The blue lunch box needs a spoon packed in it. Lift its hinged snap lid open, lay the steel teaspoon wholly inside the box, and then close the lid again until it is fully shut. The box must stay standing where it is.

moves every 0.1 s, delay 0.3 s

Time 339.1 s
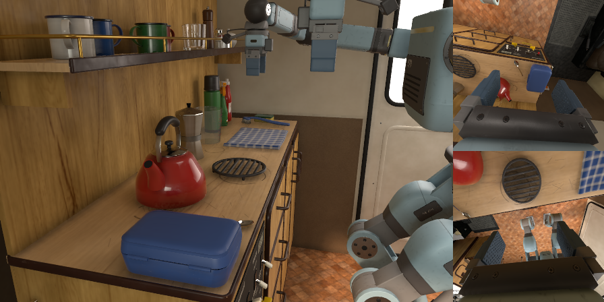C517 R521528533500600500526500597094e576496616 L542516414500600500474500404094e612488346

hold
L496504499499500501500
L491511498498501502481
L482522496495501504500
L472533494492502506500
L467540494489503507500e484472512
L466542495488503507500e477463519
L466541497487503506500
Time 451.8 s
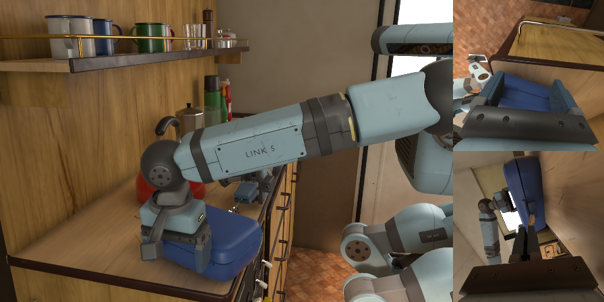C517 R507593444458513410510599509003e572572573 L478596385505599514406500533080e572523370

hold
L500500500
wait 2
R500500498
R499500496
R497500494
R496500494
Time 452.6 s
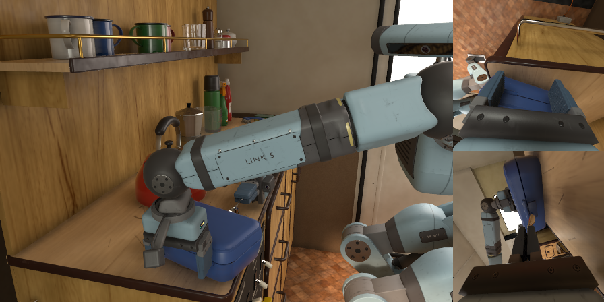C517 R507593444458513410510599509003e572572573 L478598385504599514406500533080e572523370

R495500495
R494500498
R492500500
R492500500
R491500500
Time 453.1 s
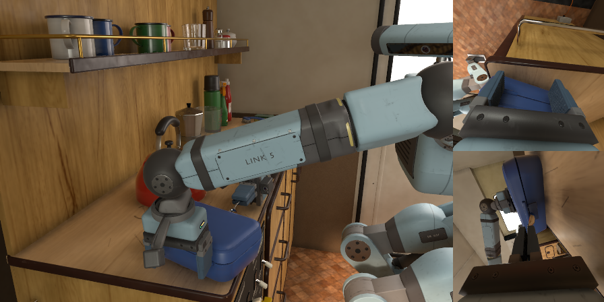C517 R505593441458513410510599509003e573576569 L478598385504599514406500533080e572523370

R492500500
R492500500
R491500500
R491501500
R492501499
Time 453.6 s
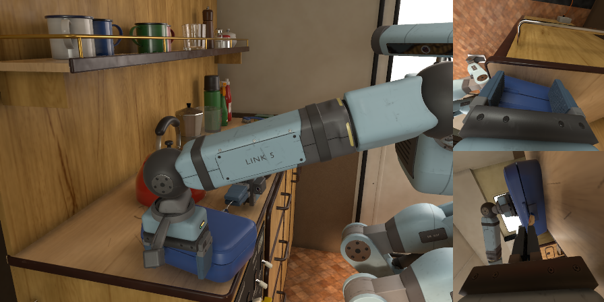C517 R500593441458513410510599509003e574580566 L478598385504599513406500533080e572523370

R494500499
R495500499
hold
hold
hold
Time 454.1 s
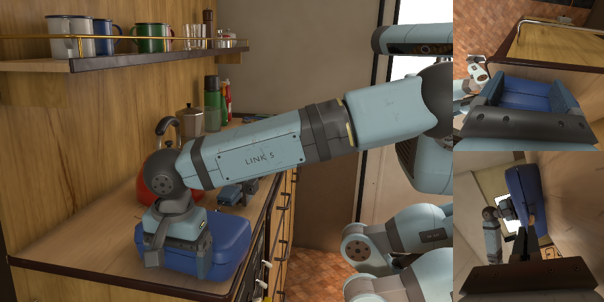C517 R496593441458513410510599509003e576584562 L478598385504599513406500533080e572523370

R503499502
R506499504
R508499505498500497500 L500500501500501500500
R509499504496501494500 L500500501500502500500
R508500502494502490500 L500500501500502500500
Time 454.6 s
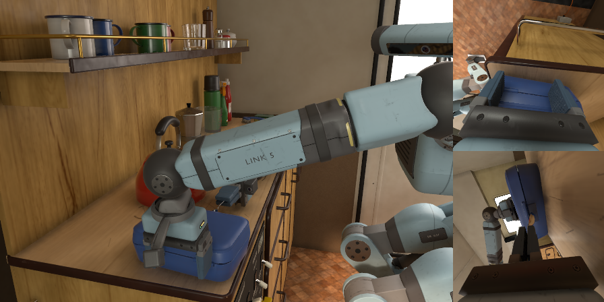C517 R496593442458513410510599509003e575583564 L478598385504599514406500533080e572523370

R506500500493502485500
R506499498492501484500 L500500500500501500500
R506499497492502485500 L500500500500502500500
R505500498492502485500 L500500501
R505500498492502484500 L500500501500501500500
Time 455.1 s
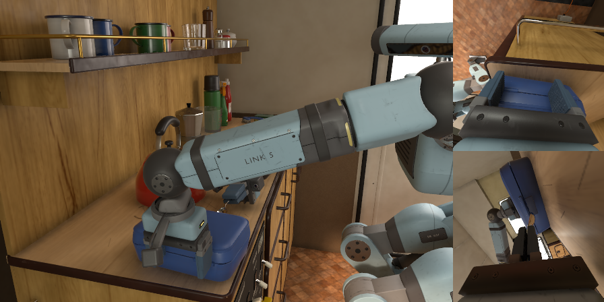C517 R501593443458512410529596499003e574580569 L478598386505599513407500536080e572523370

R506499498492502484500
R505499498492502485500
R503500497494501489500
R501500495496501493500
R499500495
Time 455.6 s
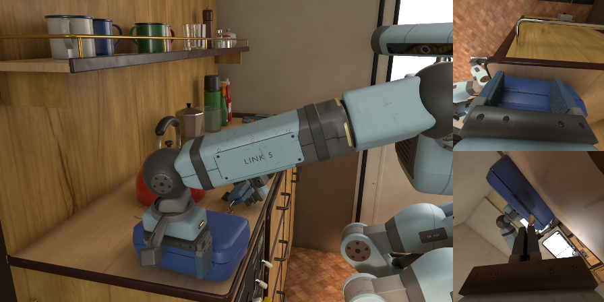C517 R504592442458511410556581484003e573577570 L478598386505599513407500538080e571523370

R499500496
R499500498
hold
hold
hold
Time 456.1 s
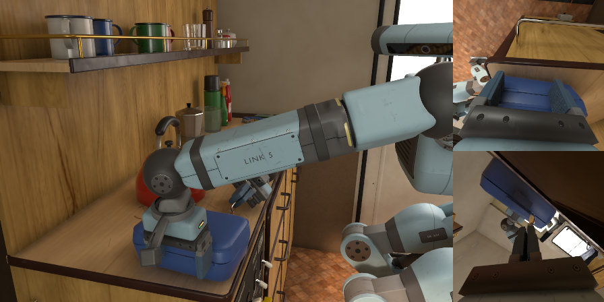C517 R504592440457510410563575479003e574578567 L478598386505599513407500538080e571523370

R499500500
R498500500
R497500500
hold
R498500499
R499499498 L500500501
R499499498
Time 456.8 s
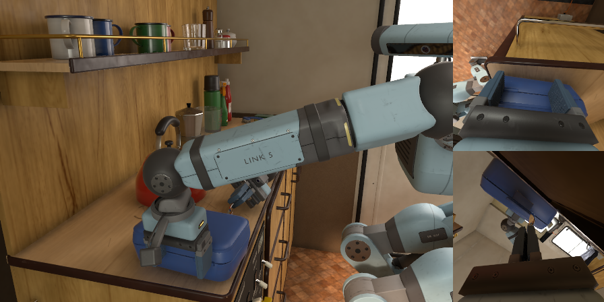C517 R503592440457510410563575479003e574578567 L478598386505599513407500538080e571523370

R499500498 L501499502
hold
R500500497
hold
hold
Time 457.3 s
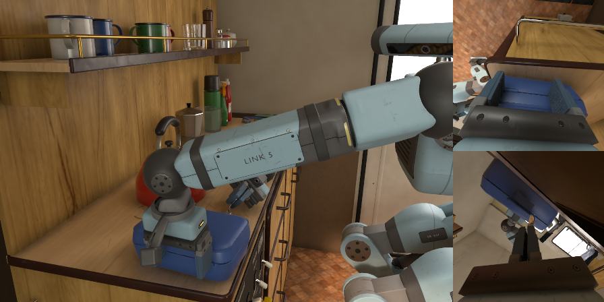C517 R502592439458510410563575479003e574579566 L478598386505599513407500538080e572523370

R499500497501499503500 L501500503
R499500497503499507500 L501500504
R500500496504499509500 L502500505
R499499496504499510500 L502500506
R499499495504498511500 L502500506
